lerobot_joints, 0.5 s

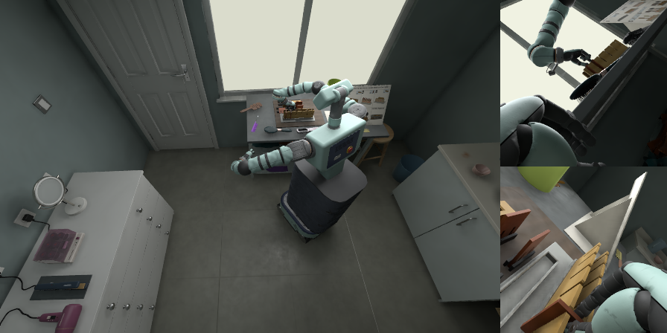R joints 110 22 -112 54 -120 138 -64, 552 -136 865, -6 -9 -99, -54 -83 11, 0, tips 13 31 104, 14 46 106, 6 38 53. L joints 43 71 -80 76 -137 -67 -134, 463 296 706, 35 -60 -71, -24 68 -69, 18, tips 13 -24 105, 18 -55 105, 3 -55 106. Torso joints 180. Base. Camera -398 812 1996, 49 -28 -82, -54 -84 -4
{"right_j1.pos": 109.7, "right_j2.pos": 22.1, "right_j3.pos": -112.1, "right_j4.pos": 53.9, "right_j5.pos": -119.7, "right_j6.pos": 138.4, "right_j7.pos": -64.2, "right_grip.pos": 0, "right_thumb_x.pos": 12.6, "right_thumb_y.pos": 31.3, "right_thumb_z.pos": 104.4, "right_index_x.pos": 13.5, "right_index_y.pos": 46.1, "right_index_z.pos": 105.9, "right_middle_x.pos": 5.7, "right_middle_y.pos": 37.7, "right_middle_z.pos": 52.7, "left_j1.pos": 43.0, "left_j2.pos": 71.0, "left_j3.pos": -80.1, "left_j4.pos": 75.9, "left_j5.pos": -137.0, "left_j6.pos": -67.2, "left_j7.pos": -134.3, "left_grip.pos": 23, "left_thumb_x.pos": 12.9, "left_thumb_y.pos": -23.9, "left_thumb_z.pos": 104.7, "left_index_x.pos": 17.5, "left_index_y.pos": -54.7, "left_index_z.pos": 105.4, "left_middle_x.pos": 2.9, "left_middle_y.pos": -54.8, "left_middle_z.pos": 105.7, "t1.pos": 180.4, "forward.pos": 0.0, "left.pos": 0.0, "turn_left.pos": 0.0}

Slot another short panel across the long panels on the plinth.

{"right_j1.pos": 109.6, "right_j2.pos": 22.1, "right_j3.pos": -112.1, "right_j4.pos": 53.9, "right_j5.pos": -119.7, "right_j6.pos": 138.4, "right_j7.pos": -64.1, "right_grip.pos": 15, "right_thumb_x.pos": 12.5, "right_thumb_y.pos": 20.7, "right_thumb_z.pos": 104.5, "right_index_x.pos": 12.6, "right_index_y.pos": 57.4, "right_index_z.pos": 105.8, "right_middle_x.pos": 5.7, "right_middle_y.pos": 37.7, "right_middle_z.pos": 54.7, "left_j1.pos": 43.0, "left_j2.pos": 71.0, "left_j3.pos": -80.1, "left_j4.pos": 76.0, "left_j5.pos": -137.0, "left_j6.pos": -67.2, "left_j7.pos": -134.3, "left_grip.pos": 23, "left_thumb_x.pos": 12.8, "left_thumb_y.pos": -24.2, "left_thumb_z.pos": 104.6, "left_index_x.pos": 17.6, "left_index_y.pos": -55.3, "left_index_z.pos": 105.2, "left_middle_x.pos": 2.9, "left_middle_y.pos": -54.7, "left_middle_z.pos": 105.7, "t1.pos": 180.4, "forward.pos": 0.0, "left.pos": -0.2, "turn_left.pos": 0.0}
